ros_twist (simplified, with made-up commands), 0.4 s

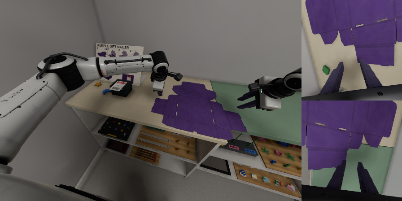R 648 -342 965, 52 -1 -86, 86 -1 52, 34. L 654 88 965, 52 0 -86, -86 2 -52, 48. Base. Head 15 42. Camera 151 21 1331, 72 19 -67, 26 -97 0

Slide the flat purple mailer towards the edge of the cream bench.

right_twist: {linear: {x: 0.099, y: -0.015, z: -0.108}, angular: {x: -0.01, y: -0.24, z: -0.01}}
right_gripper: {position: 0.000}
left_twist: {linear: {x: 0.104, y: -0.014, z: -0.104}, angular: {x: 0.00, y: -0.25, z: 0.00}}
left_gripper: {position: 0.012}
cmd_vel: {linear: {x: 0.000, y: 0.000}, angular: {z: 0.000}}
head: {pan: 0.00, tilt: 0.00}
